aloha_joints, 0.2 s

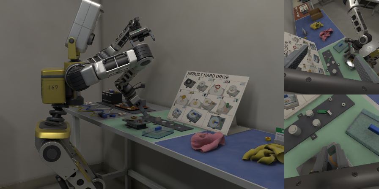R joints 113 12 -120 126 -120 74 124, 401 -33 882, 59 -2 -80, -4 -100 0, 20. L joints 103 47 -52 77 -50 92 -60, 450 170 1259, 9 -84 -53, -91 15 -39, 110. Torso joints 345. Base. Camera -43 -1687 1259, 25 96 -16, 97 -25 0
[1.790, 0.829, -0.912, 1.340, -0.864, 1.612, -1.046, 1.00, 1.973, 0.209, -2.098, 2.193, -2.102, 1.285, 2.164, 0.18, 0.345, 0.000, 0.000, 0.000]

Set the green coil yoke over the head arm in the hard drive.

[1.789, 0.829, -0.912, 1.342, -0.865, 1.611, -1.046, 1.00, 1.977, 0.266, -2.142, 2.156, -2.170, 1.144, 1.994, 0.18, 0.345, 0.000, 0.000, 0.000]
